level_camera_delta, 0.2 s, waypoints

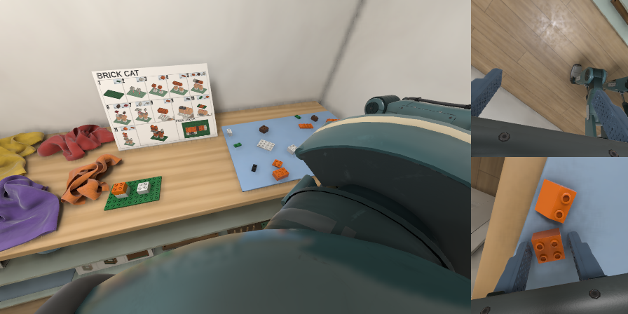R 424 436 418, 1 100 0, -77 1 64, 46. L -550 237 -185, 0 100 0, 72 0 69, 110. Base. Head -44 46. Camera 463, 0 72 69, 100 0 0

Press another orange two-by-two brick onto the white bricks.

R500500500500500500460 L500500500 B500500500 E501500
